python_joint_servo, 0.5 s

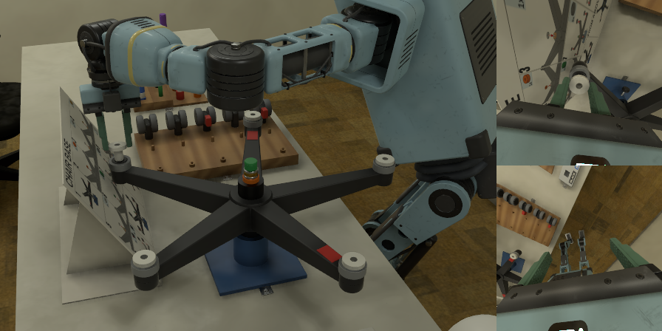R joints 139 35 -73 102 -60 114 -104, 402 -159 455, 0 0 -100, 0 -100 0, 110. L joints 121 79 -97 87 87 -98 -33, 434 576 194, -11 10 -99, -67 -74 0, 36. Torso joints 434. Base. Camera -366 1385 803, 44 -73 -52, -86 -52 0
right.servo_j([2.434, 0.609, -1.282, 1.774, -1.055, 1.997, -1.808])
right.gripper.move(0.110)
left.servo_j([2.120, 1.373, -1.702, 1.527, 1.519, -1.704, -0.584])
left.gripper.move(0.036)
torso.move(0.434)
base.move(0.000, 0.000, 0.000)

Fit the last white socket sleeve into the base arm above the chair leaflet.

left.servo_j([2.107, 1.372, -1.704, 1.527, 1.518, -1.688, -0.582])
left.gripper.move(0.030)
